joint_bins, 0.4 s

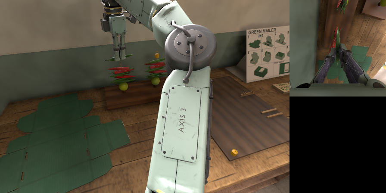R joints 13 122 -88 58 -63 108 101, 776 200 1107, 0 1 -100, -79 -62 0, 12. Torso joints 618. Base. Camera 240 12 1357, 75 11 -65, 15 -99 0

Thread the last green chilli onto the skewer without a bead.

121 127 124 118 125 130 123 19 128 128 128 128
